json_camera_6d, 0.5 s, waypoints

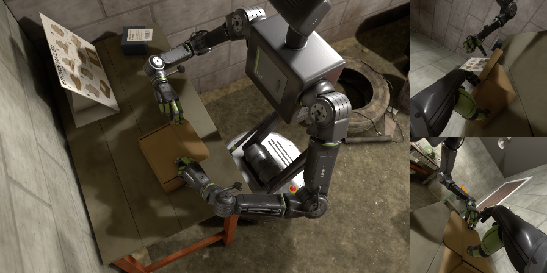R -113 -64 1250, 13 94 30, 42 23 -88, 70, tips 15 5 124, 24 89 125, 6 89 125, -10 40 66, -21 39 59. L -78 133 1224, -60 10 80, 32 94 13, 70, tips 15 -4 125, 23 -90 125, 6 -89 125, -10 -40 66, -22 -39 60. Base. Camera 1995, -2 -49 -87
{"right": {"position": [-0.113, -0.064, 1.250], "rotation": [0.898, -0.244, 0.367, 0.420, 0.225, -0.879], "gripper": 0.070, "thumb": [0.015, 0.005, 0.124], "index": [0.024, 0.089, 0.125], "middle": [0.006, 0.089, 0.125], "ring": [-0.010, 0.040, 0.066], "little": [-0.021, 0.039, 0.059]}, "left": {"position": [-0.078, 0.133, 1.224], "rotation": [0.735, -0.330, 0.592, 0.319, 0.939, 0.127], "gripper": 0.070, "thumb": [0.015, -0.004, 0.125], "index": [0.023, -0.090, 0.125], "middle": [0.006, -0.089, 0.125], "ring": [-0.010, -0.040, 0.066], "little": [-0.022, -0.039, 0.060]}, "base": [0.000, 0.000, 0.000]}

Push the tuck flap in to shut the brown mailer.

{"right": {"position": [-0.048, -0.022, 1.235], "rotation": [0.893, -0.400, 0.206, 0.359, 0.357, -0.863], "gripper": 0.070, "thumb": [0.015, 0.005, 0.124], "index": [0.024, 0.090, 0.125], "middle": [0.006, 0.089, 0.125], "ring": [-0.010, 0.040, 0.066], "little": [-0.021, 0.039, 0.059]}, "left": {"position": [-0.078, 0.138, 1.229], "rotation": [0.736, -0.324, 0.594, 0.327, 0.939, 0.106], "gripper": 0.055, "thumb": [0.015, -0.004, 0.125], "index": [0.024, -0.073, 0.125], "middle": [0.006, -0.090, 0.125], "ring": [-0.010, -0.040, 0.066], "little": [-0.021, -0.039, 0.059]}, "base": [0.000, 0.000, 0.000]}
